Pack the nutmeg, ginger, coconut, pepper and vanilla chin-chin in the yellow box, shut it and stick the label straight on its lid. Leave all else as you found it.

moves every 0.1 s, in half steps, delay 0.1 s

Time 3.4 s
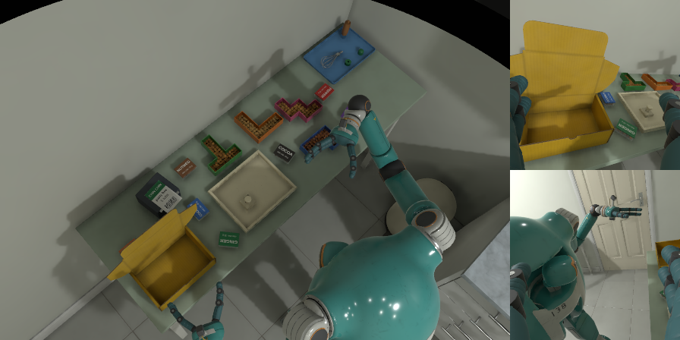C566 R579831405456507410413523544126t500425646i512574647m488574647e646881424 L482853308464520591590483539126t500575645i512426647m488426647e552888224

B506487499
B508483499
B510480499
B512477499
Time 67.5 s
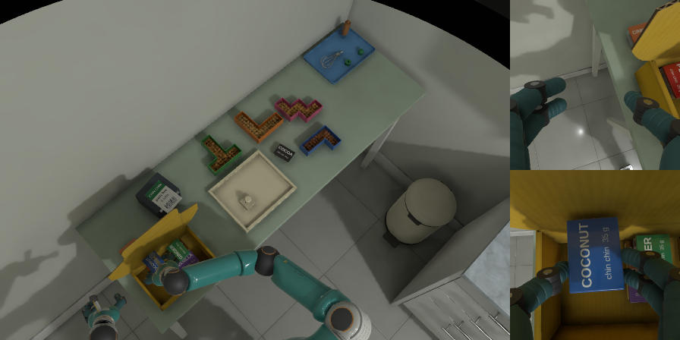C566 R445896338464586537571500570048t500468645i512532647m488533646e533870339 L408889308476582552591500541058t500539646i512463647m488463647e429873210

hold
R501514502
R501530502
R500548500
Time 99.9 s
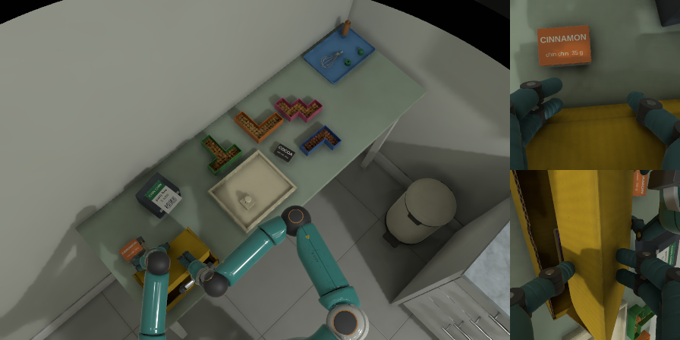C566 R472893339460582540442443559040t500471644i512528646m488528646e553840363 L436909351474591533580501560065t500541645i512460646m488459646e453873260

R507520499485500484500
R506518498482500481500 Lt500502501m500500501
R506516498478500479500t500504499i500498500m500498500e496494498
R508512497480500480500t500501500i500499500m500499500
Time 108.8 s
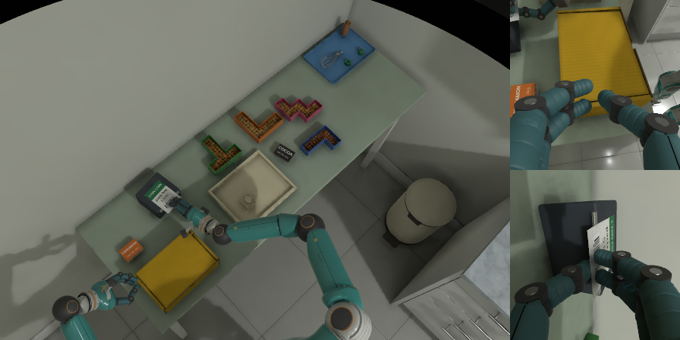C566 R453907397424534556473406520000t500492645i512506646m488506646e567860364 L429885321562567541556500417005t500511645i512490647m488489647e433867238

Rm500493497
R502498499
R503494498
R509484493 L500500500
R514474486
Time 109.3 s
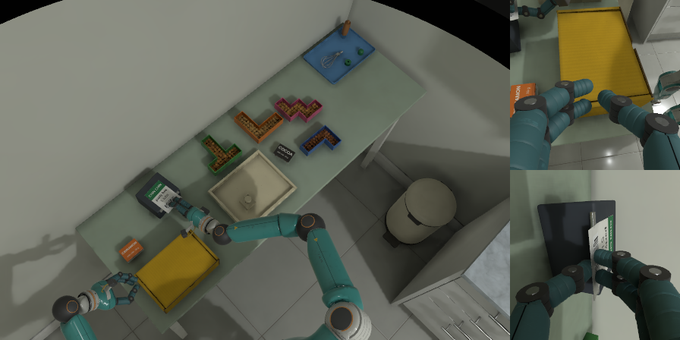C566 R453906397424534556473406520000t500492645i512506646m488506646e567860364 L429885321562567541556500417005t500511645i512490647m488489647e433867238

R520464477
R522454473
R524450466e524462514
R523448459
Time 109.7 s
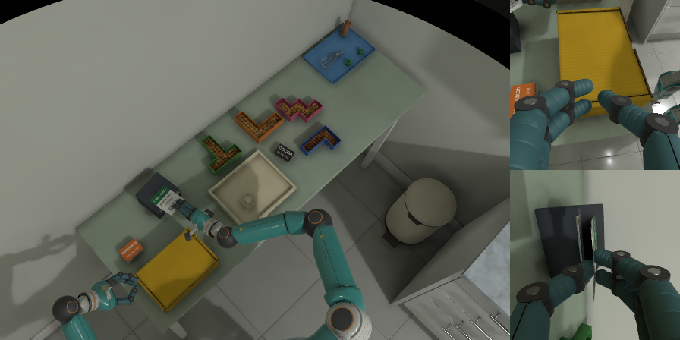C566 R458898392424534556473406521000t500493645i512506646m488506646e572855366 L429885321562567541556500417005t500511645i512490647m488489647e433867238

R521454445
R515460432
R510468419
R505476409500502500500e475498497
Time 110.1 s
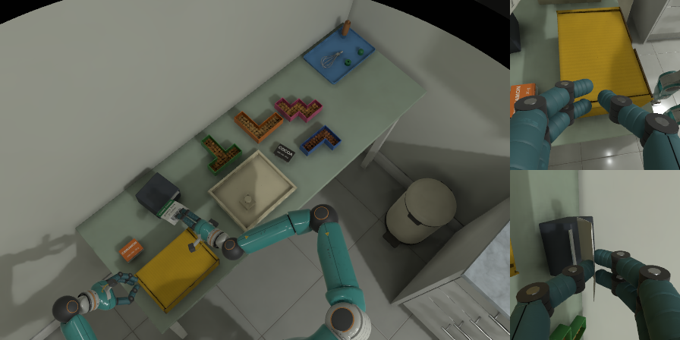C566 R463888378424534556473406521000t500493645i512506646m488506646e576850368 L429885321562567541556500417005t500511645i512490647m488489647e433867238

R501484405500506500500e457506491
R502490402500508500500e445520485
R503496401500512500500e436528477
R502500402500514500500e425534470
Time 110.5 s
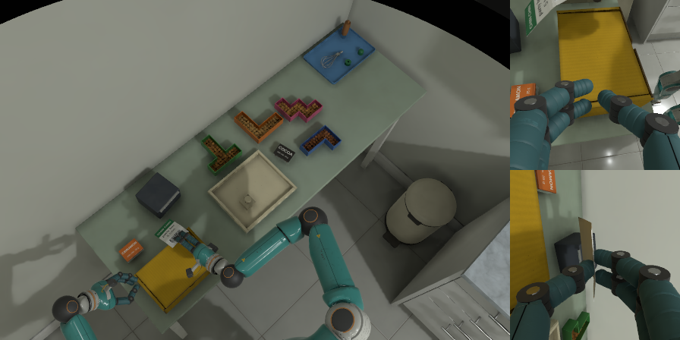C566 R464885357427534559473406522000t500493645i512506646m488506646e568851366 L429885321562567541556500417005t500511645i512490647m488489647e433867238

R500496413500512500500e427530466
R503504426499510498500e437528465
R502498448500508500500
R501498466500506500500
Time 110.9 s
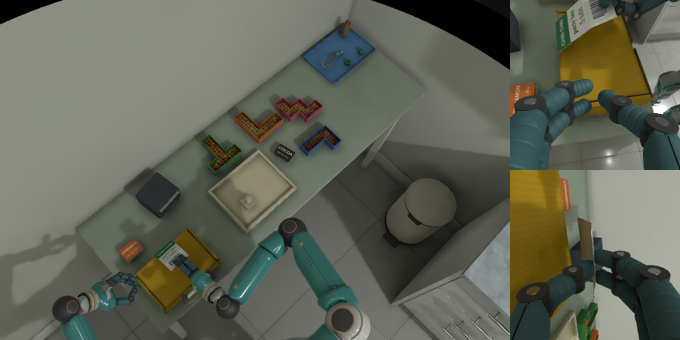C566 R464885339432535565475406524000t500493645i512506646m488506646e553858359 L429885321562567541556500417005t500511645i512490647m488489647e433867238

R500502484
hold
hold
R500510500 L510504513
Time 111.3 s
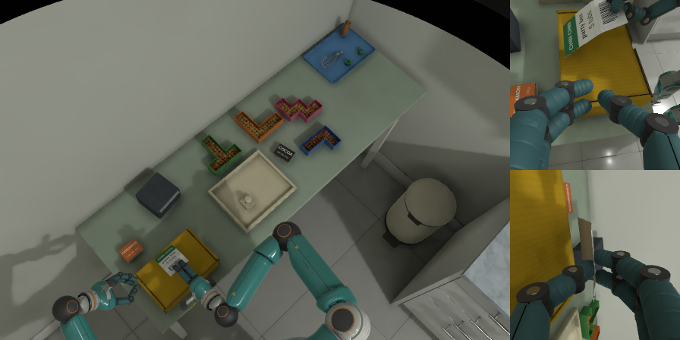C566 R464885336434535566475406524000t500493645i512506646m488506646e549860356 L429885321562567541556500417005t500511645i512490647m488489647e433867238

R500520500 L523506525
R500530500 L539512543
R502538499499500498500 L551516559500498500500
R506540495496500495500e503514495 L559518568
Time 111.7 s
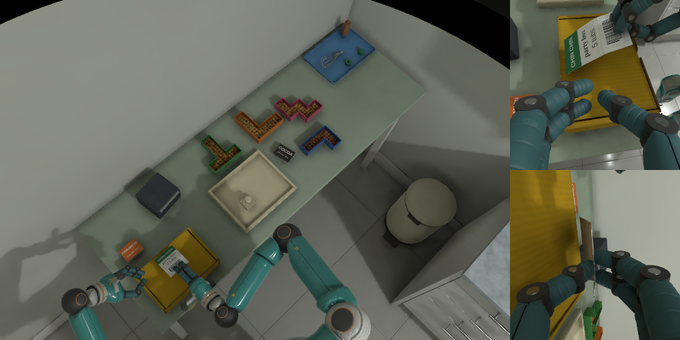C566 R464890336434535566475406525000t500493645i512506646m488506646e549862356 L435887328562567541556500417005t500511645i512490647m488489647e435868241

R508536494495500494500e502510496 L563518570
R508534491493500495500e503512495 L558524561500498500500
R510532490493500495500i500493497 L551532549
R508520491 L536538533
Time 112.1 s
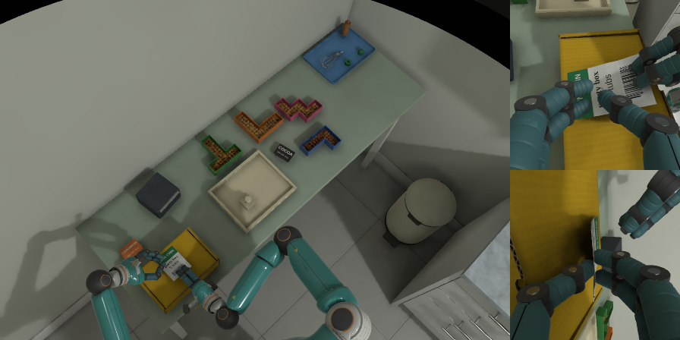C566 R466898334435540565472408528000t500493645i512506646m488506646e550865355 L448892342561567542557499418005t500511645i512490647m488489647e442869251

R505514493498500497500 L524546517
L513542507
R500502500 L505532503
L500522500
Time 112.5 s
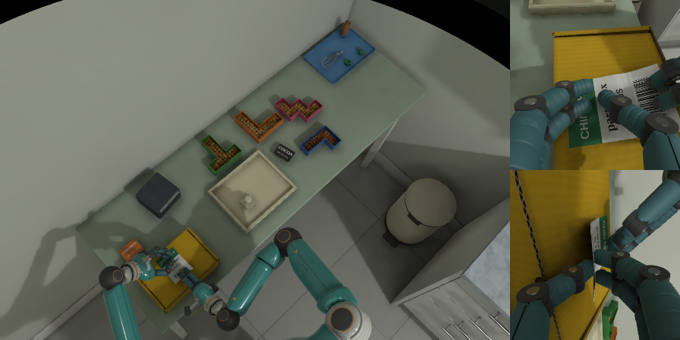C566 R467901333436542564470409530000t500493645i512506646m488506646e550867354 L453901346561567542557499418005t500511645i512490647m488489647e446872254

L499518498
hold
Lm500498501
hold
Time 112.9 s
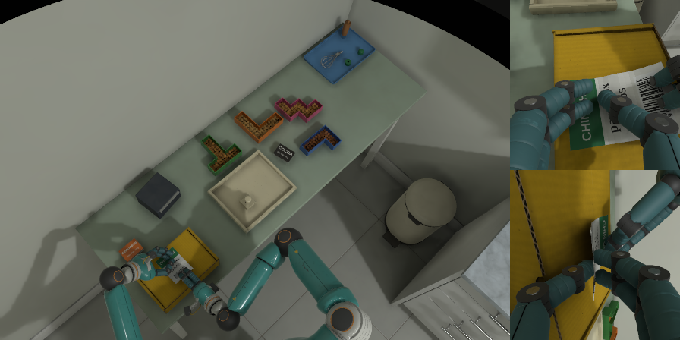C566 R467901333436542564470409530000t500492645i512506646m488506646e551867354 L453901347561566543557501418004t500511645i512490647m488491646e447872254

Lm500497502
hold
Lm500496502
R498496501
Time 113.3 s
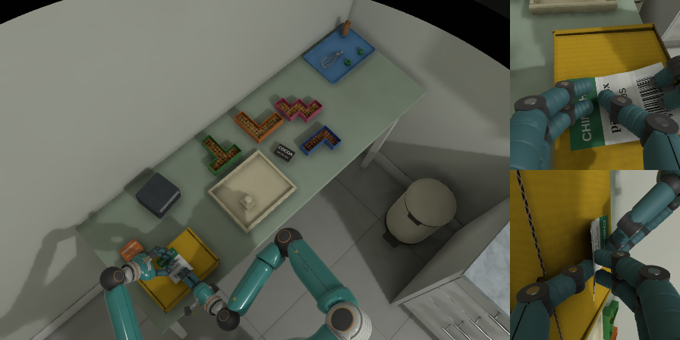C566 R467901333436542564470409530000t500492645i512506646m488506646e550867354 L453901347561566543557501418004t500511645i512490647m488491645e447873254

Lm500496503
Lm500495503
hold
hold
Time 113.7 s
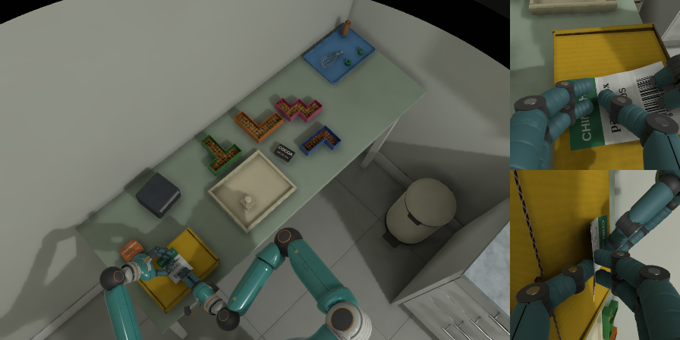C566 R467901333436542564470409530000t500492645i512506646m488506646e550867354 L453901347561566543557501418004t500511645i512490647m488491646e447873254

R498496501498500497500t500504498i500497499m500497499 Lm500494503
R497494502492500493500t500501500i500499500m500499500
R497492505487500487500t500499500i500502500m500502500
R497494505484500482500i500501500m500501500 Lm500493504
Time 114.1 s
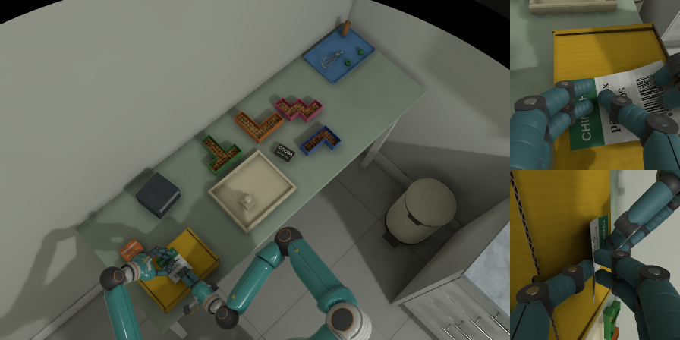C566 R467900333438547562467412533000t500492646i512506647m488506647e550866354 L453901346561566543557501418004t500511645i512490647m488491646e447873254

R497496505478500479500t500498500i500502500m500502500
R495498504474500477500t500497500i500503500m500503500e496476508
R495498507473500473500t500489500i500509500m500509500 Lm500492503
R495500507473500473500t500489500i500509500 L499514498
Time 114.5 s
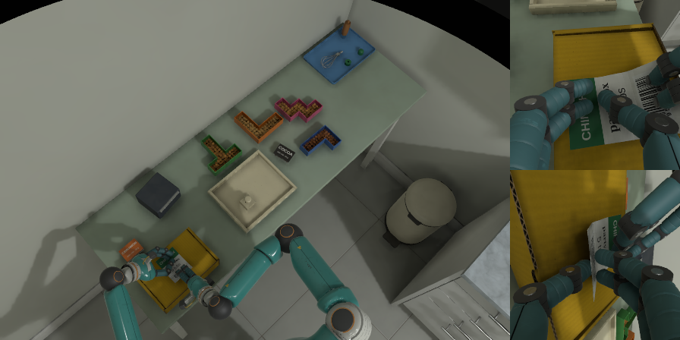C566 R466900334447567553453425547003t500489645i512509647m488509646e550862356 L453901346561566543557501418004t500511645i512490647m488491646e447873254

R497502505475500474500t500490499
R497502502477500477500t500494499m500503500
R500500500486500486500 Lm500491504
R502500496492498493500t500497500m500501500
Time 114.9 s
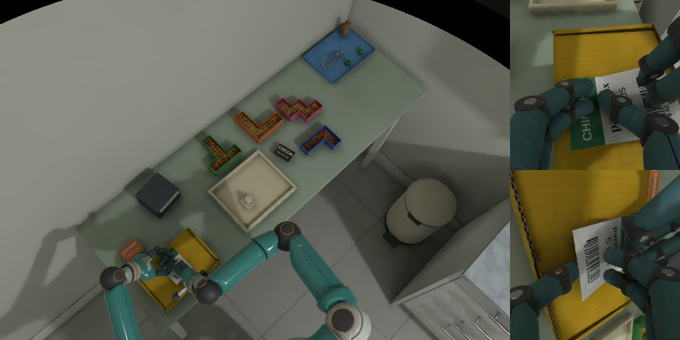C566 R466900335461583540441445559020t500479645i512517647m488516647e548859356 L453901347561566543557500418004t500511645i512490647m488492646e447873254

R505500493t500498501 Lm500490504
R507500492 Lm500489504
Rt500499501 Lm500488504
Rt500500501
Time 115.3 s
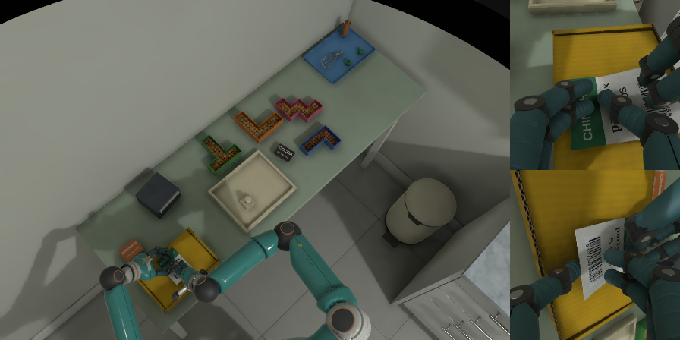C566 R466900334462585537440447560021t500478645i512517647m488517647e548859356 L453901346561566543557500418004t500511645i512490647m488492646e447873254

R502502499t500503500 Lm500488504
Rt500504500 Lm500488504
hold
Lm500487504
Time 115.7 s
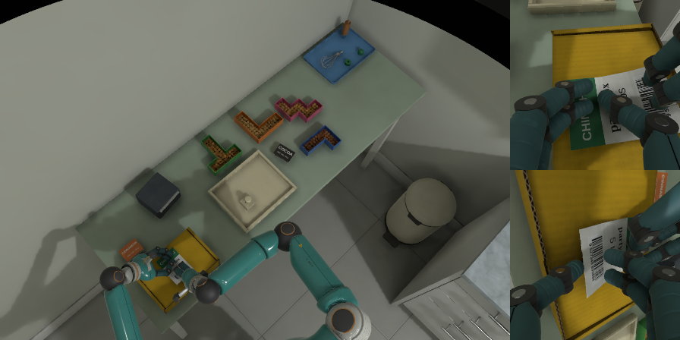C566 R467900333462585537440447560019t500481646i512517647m488517647e548859356 L453901346561566543557500418004t500511645i512490647m488491646e447873254

hold
Lm500486505
R498502504
R498504504
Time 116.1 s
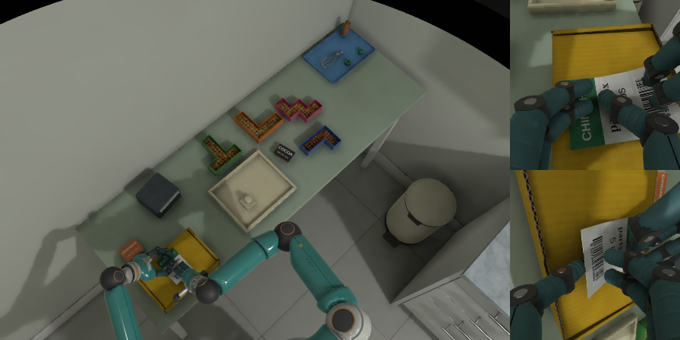C566 R467900333462585537440447560018t500482646i512517647m488517647e548859356 L453901346561566543557500418004t500511645i512490647m488491646e447873254

Lm500486505
hold
Lm500485505
hold
R502500499
R508500497501500502500
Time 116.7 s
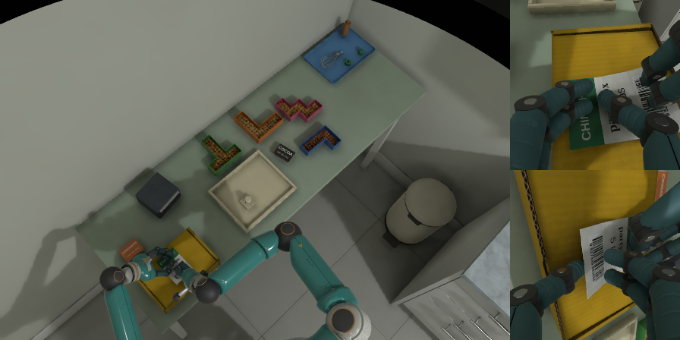C566 R467900333462585537440447560018t500482646i512517647m488517647e549859356 L453901346561566543557500418004t500511645i512490647m488491646e447873254

R517498499504502502500 Lm500484505
R528498503505502503500
R538496516505500506500e536494520
R546496535505500506500
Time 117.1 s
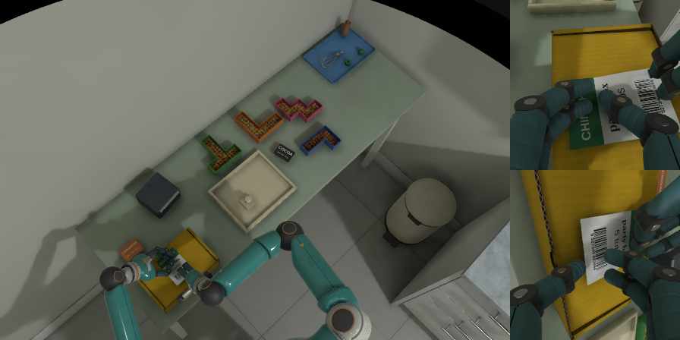C566 R471900333461583540442444559018t500482646i512517647m488517647e551860357 L453901346561566543557500418004t500511645i512490647m488490646e447873254

R544500547507500505500 L497514500
R534504550508500507500
R520508545507500505500 Lm500484505
R507514535505500503500
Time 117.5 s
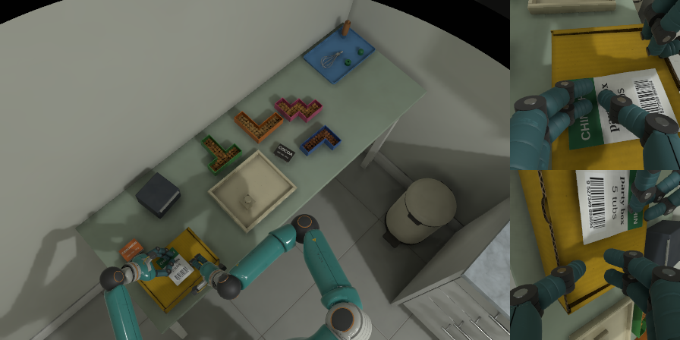C566 R480899342457579544445438556018t500482646i512517647m488517647e564858363 L453901346561566543557500418004t500511645i512490647m488490646e447873254

R500518520502500503500
R499516508
R498512504 Lm500484505
hold
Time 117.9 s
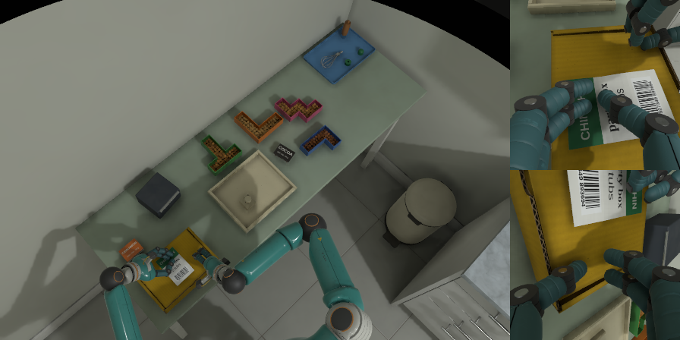C566 R481902347455577546446436554016t500484645i512517647m488517647e568859364 L453901346561566543557500418005t500511645i512490647m488490647e447873254

Rt500496501 Lm500484504
hold
Rt500494502
R498508501 L502514496
R498512501t500493502 L510512487
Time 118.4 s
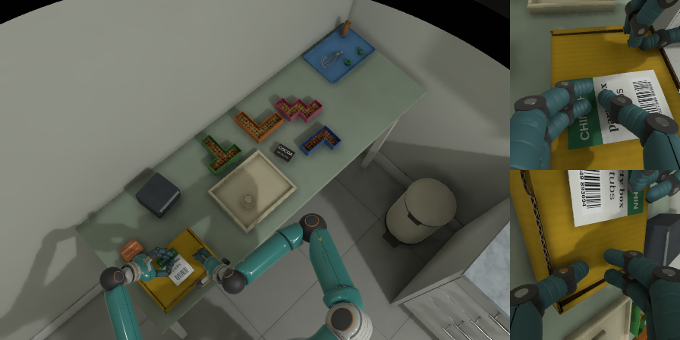C566 R481902347455577546446436554015t500485644i512517647m488517647e568860364 L453901346561566543557500418005t500511645i512490647m488489646e447873254

R498514501t500493503 L521512478
Rt500491503 L534514468m500491503
R498512504t500490504 L542516459m500498502
Rt500489504 L545518457m500506500
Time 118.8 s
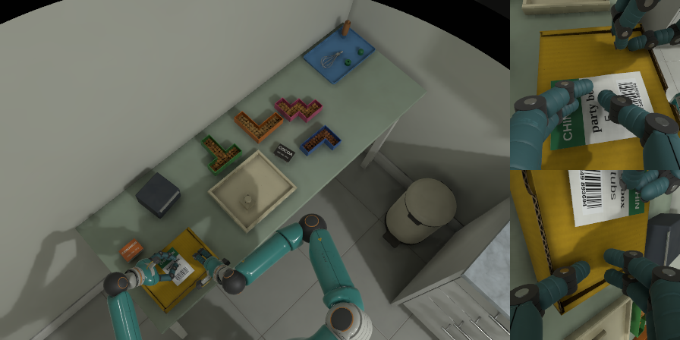C566 R481903346455577546446436554013t500486643i512517647m488517647e568860364 L457901342560567544557502418013t500511645i512490647m488473650e446878248

Rt500488504 L542520457m500512499
Rt500487505 L547520456495502497500m500520498
Rt500486505 L545522467m500524496e506528469
Rt500485505 L546520487m500528494
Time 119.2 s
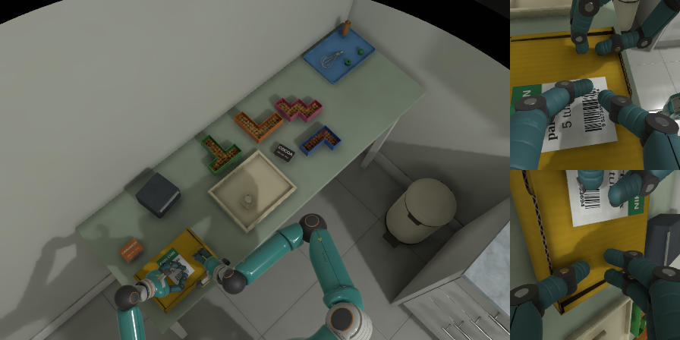C566 R481903346454577545446436554014t500486644i512517647m488517647e568860364 L466901333560566545558504419018t500512645i512490647m488464652e447887238

Rt500485505 L536518510m500529493
Rt500484505 L524516530m500527492
Rt500483505 L503512543m500518495
Rt500483505 L475506543
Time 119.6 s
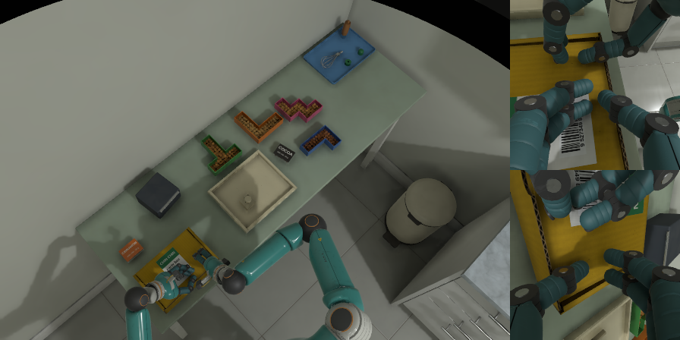C566 R481902346454576546446436554014t500485644i512517647m488517647e568860364 L473902334560567544558502418002t500511645i512490647m488495644e449888239

Rt500482505 L462500543m500499502
L457500542m500495503
Rt500482504 L457502542m500493504
Rt500481504 L459502542m500490505
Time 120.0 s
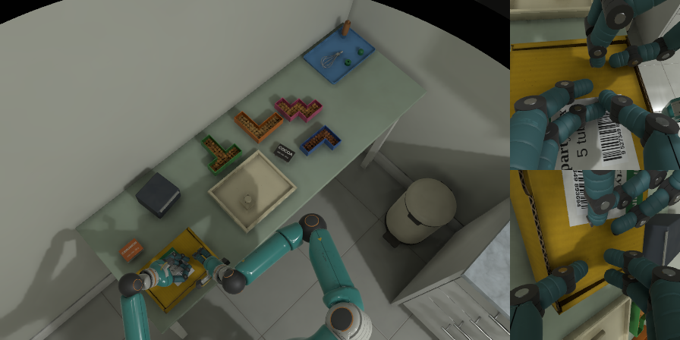C566 R481902347454576546446435554015t500484645i512517647m488517647e568860364 L466903343561567542557500418000t500512646i512490647m488503641e449881249

L461502531m500488506
L457502511m500485506
L454504490m500485505
L453508473m500485505
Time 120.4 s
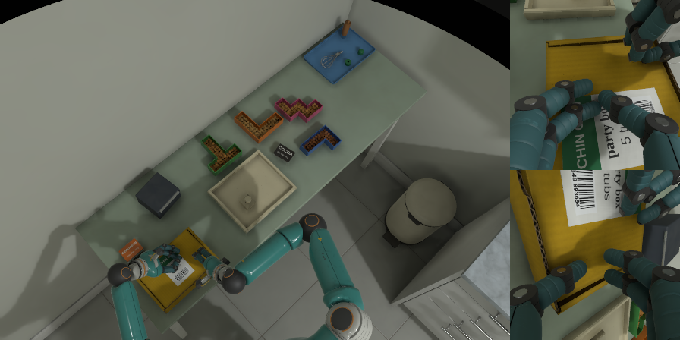C566 R481902347454576546446435554016t500483645i512517647m488517647e568860364 L457902349562566543557500418001t500512646i512490647m488498644e448873256

L462510461m500487504
L478510456m500489503
L499512457
L521514455m500497501
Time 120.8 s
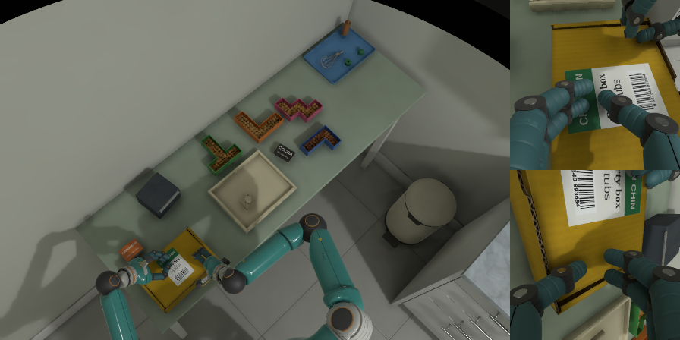C566 R481902347454576546446435554016t500483645i512517647m488517647e568860364 L451901342561566543557501418007t500512646i512490647m488485648e445874250

Rt500482504 L533516451m500505499
L538518452m500513497
L538518452m500518496
Rt500482504 L540518451m500522494
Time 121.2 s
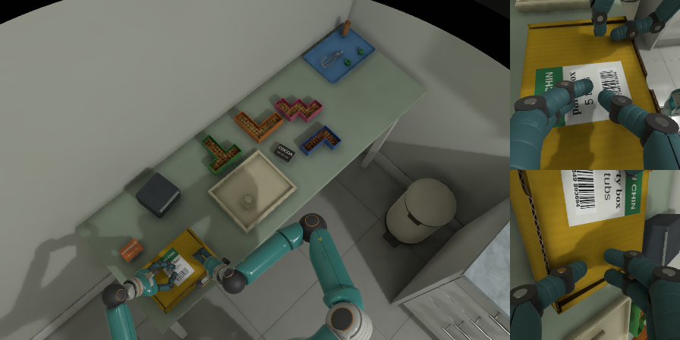C566 R481902347454576546446435554016t500483645i512517647m488517647e568860364 L457901334561566545557503418014t500512646i512490647m488471651e445883240

L535518454m500524493
L527516463m500523493
L518512478m500516495
hold
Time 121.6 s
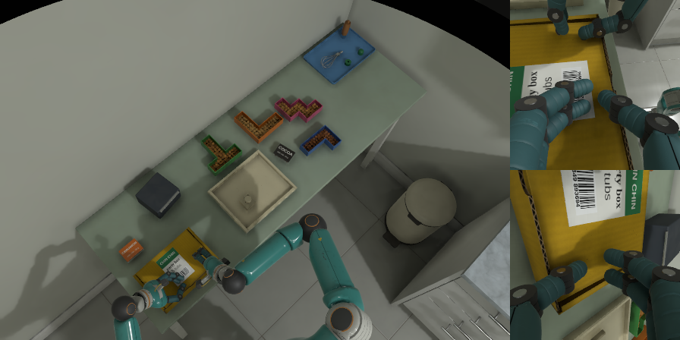C566 R481902347454576546446435554016t500483644i512517647m488517647e568860364 L465902325561566544557502418004t500512646i512490647m488491645e446889232

L503506498m500503499
Lm500499501
Rt500483504 Lm500496502
L498506504m500494503
L490508513m500493503
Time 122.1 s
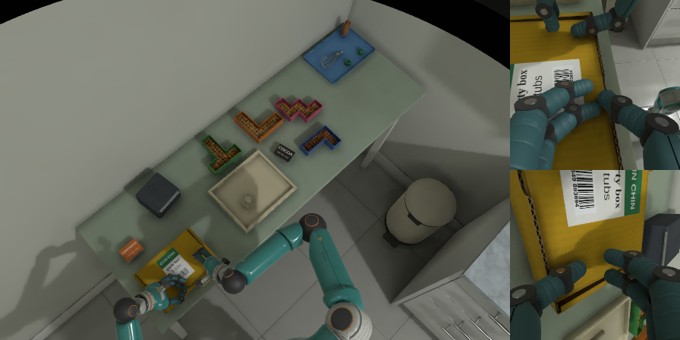C566 R481902347454576546446435554017t500483645i512517647m488517647e568860364 L466903324561567543557500418000t500512646i512490647m488499643e446890231

Rt500484504 L485508522m500490504
L482508529m500488505
L492510532m500485506
L509510531m500483507
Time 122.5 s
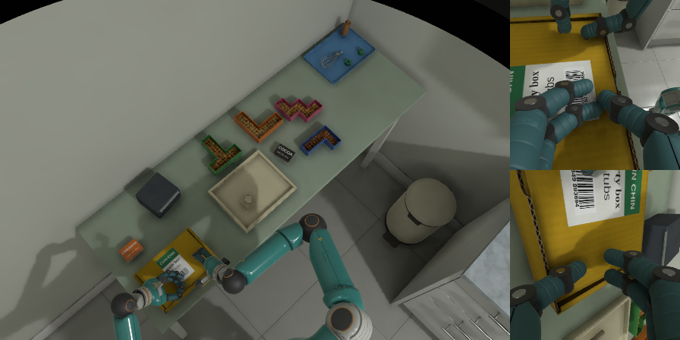C566 R481902347454576546446435554017t500483644i512517647m488517647e568860364 L463903328561566543557500418000t500512646i512490647m488500642e446887235

L522510528m500481508
L525510526m500480508
Rt500484504 L526512523m500480508
L526512523m500481507
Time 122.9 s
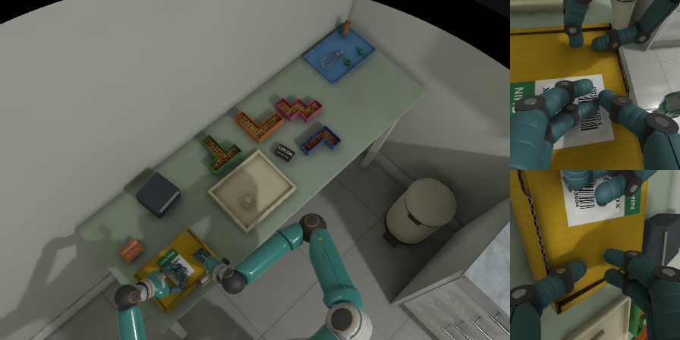C566 R481902347454576546446435554017t500483644i512517647m488517647e568860364 L466902334561567543557500418002t500512646i512490647m488495644e447886240

Rt500485505 L522512521m500481507
L525510521m500480507
L518512516
L510512510
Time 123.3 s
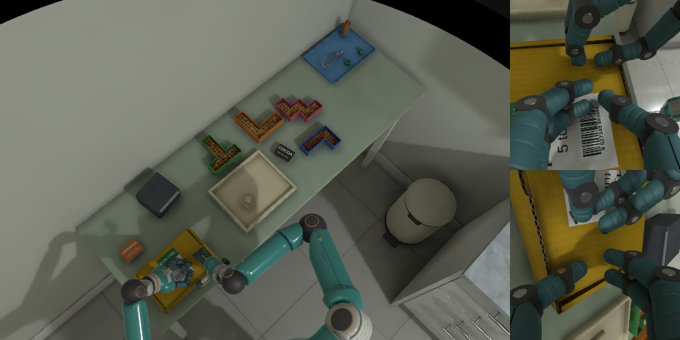C566 R481902347454576546446435554016t500484645i512517647m488517647e568860364 L470902338561567543557501418005t500512646i512490647m488489646e449885244

L504514505m500485505
Lm500486505
Rt500483504
R500512503 L501510502m500487505
R501504504 L500502500
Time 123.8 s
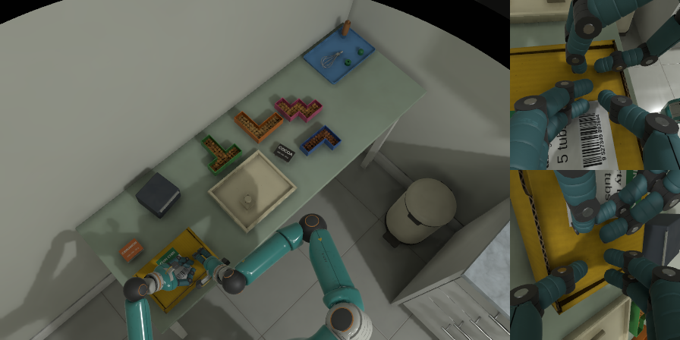C566 R481902347454576546446435554016t500484645i512517647m488517647e568860364 L471902339561567543557501418006t500512646i512490647m488487647e450885245

R507490509e505484506 L493490495m500488504
R514474514498500497500e513472510 L484474487m500491503
R521456524498500497500t500481501i500508500m500508500e524462514 L473458475t500508500i500492500m500494499
R527440537496500495500t500490498i500511500m500511500 L460454463t500516500i500483500m500494496
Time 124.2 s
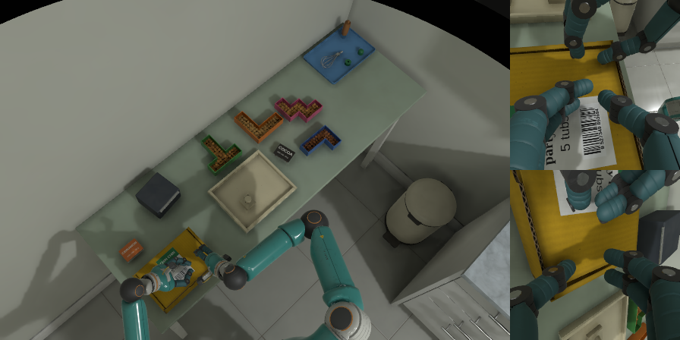C566 R483897349455577545445437555031t500469648i512517647m488517647e570857365 L469897337561567543557500418012t500512646i512490647m488476651e448885244

R532440544494500492500t500502497 L445462449t500516500i500483500m500496496
R532446546494500492500t500508498 L433466441m500497497
R527460540493500495500 L428472434
R519474528495500497500 L427472433
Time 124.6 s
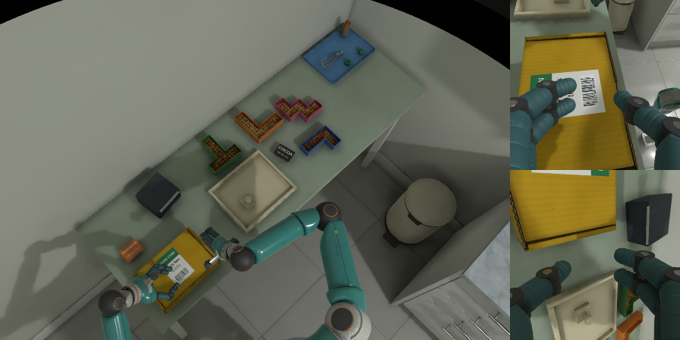C566 R490885359459581542443441557042t500468646i512527647m488527647e578846369 L456888325561567543557500418039t500528646i512473647m488472647e441881237

R512486516498500497500 L430474438
Rt500501500 L439478446
L452484459e473474465
L468488472e476474470
